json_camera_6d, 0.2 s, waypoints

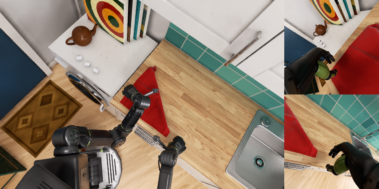R 170 275 1041, -10 30 95, 78 -57 26, 31, tips 15 24 124, 23 70 126, 6 70 125, -10 40 66, -22 39 60. L -67 -2 1146, -13 28 95, 55 82 -16, 27, tips 15 -26 124, 24 -68 126, 6 -68 125, -10 -40 66, -21 -39 59. Camera 2083, 10 -29 -95
{"right": {"position": [0.170, 0.275, 1.041], "rotation": [-0.614, -0.769, 0.178, 0.783, -0.565, 0.261], "gripper": 0.031, "thumb": [0.015, 0.024, 0.124], "index": [0.023, 0.070, 0.126], "middle": [0.006, 0.070, 0.125], "ring": [-0.010, 0.040, 0.066], "little": [-0.022, 0.039, 0.060]}, "left": {"position": [-0.067, -0.002, 1.146], "rotation": [0.825, -0.504, 0.256, 0.551, 0.818, -0.163], "gripper": 0.027, "thumb": [0.015, -0.026, 0.124], "index": [0.024, -0.068, 0.126], "middle": [0.006, -0.068, 0.125], "ring": [-0.010, -0.040, 0.066], "little": [-0.021, -0.039, 0.059]}}

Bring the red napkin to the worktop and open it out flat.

{"right": {"position": [0.170, 0.275, 1.041], "rotation": [-0.614, -0.769, 0.177, 0.783, -0.565, 0.260], "gripper": 0.032, "thumb": [0.015, 0.024, 0.124], "index": [0.023, 0.070, 0.125], "middle": [0.006, 0.070, 0.126], "ring": [-0.010, 0.040, 0.066], "little": [-0.021, 0.039, 0.060]}, "left": {"position": [-0.086, 0.024, 1.143], "rotation": [0.735, -0.613, 0.288, 0.663, 0.738, -0.121], "gripper": 0.027, "thumb": [0.015, -0.026, 0.124], "index": [0.024, -0.068, 0.126], "middle": [0.006, -0.068, 0.125], "ring": [-0.010, -0.040, 0.066], "little": [-0.021, -0.039, 0.059]}}
